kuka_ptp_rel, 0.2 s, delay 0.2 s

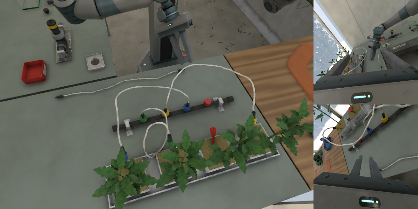R joints 62 53 -66 132 48 -78 -62, 599 -198 137, 58 22 -78, -50 -66 -56, 27. L joints 45 26 -16 114 -79 74 -43, 563 40 356, 6 -98 -19, -95 0 -31, 128. Torso joints 733. Camera 1051 -488 676, -47 17 -87, 33 94 1

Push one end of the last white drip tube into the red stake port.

R: PTP_REL {A1 -1.16, A2 0.96, A3 1.64, A4 -1.89, A5 6.74, A6 2.39, A7 2.08}
